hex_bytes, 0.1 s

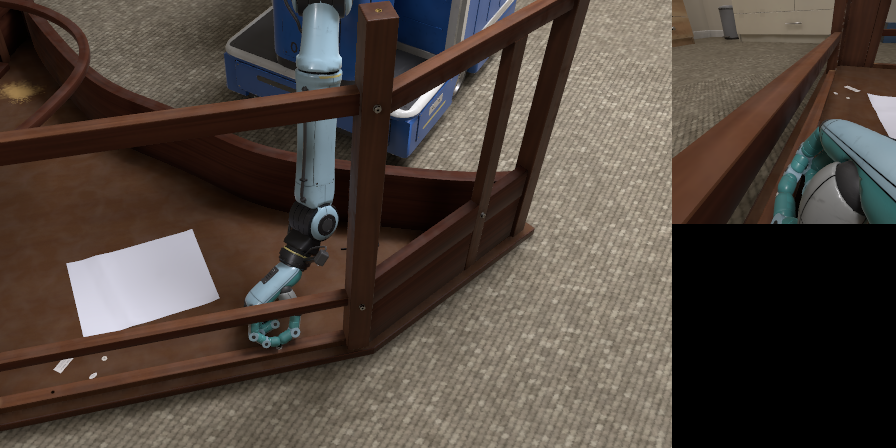R -85 1246 859, 20 82 -53, -94 1 -34, 0, tips 20 46 127, 23 60 127, 8 53 75, -12 49 68, -25 48 62. Camera 1287, 2 72 69, 100 -2 0

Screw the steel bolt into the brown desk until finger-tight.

7F78087FC74980590CFF38008127FD8027EF7F880080C7FC800800800800800800
